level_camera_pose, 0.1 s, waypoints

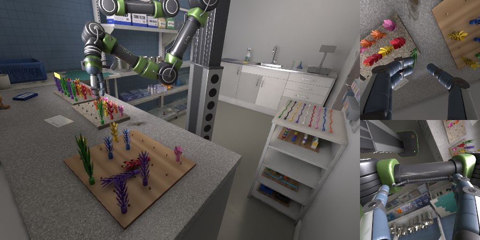R -244 -226 1255, 0 100 0, -91 0 -42, 126, tips 0 -75 146, 12 74 147, -12 74 147. L -331 240 683, -1 100 0, 23 0 -97, 27, tips 0 23 144, 12 -21 146, -12 -21 146. Base. Camera 1324, 3 45 89, 100 -6 0
R439443564500600500409500458126t500500500i500500500m500500500 L417560421499600500523500403027t500500500i500500500m500500500 B500500500

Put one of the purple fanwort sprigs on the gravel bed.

L435560398499600500522500402032t500501501i500496501m500497500 B500500499
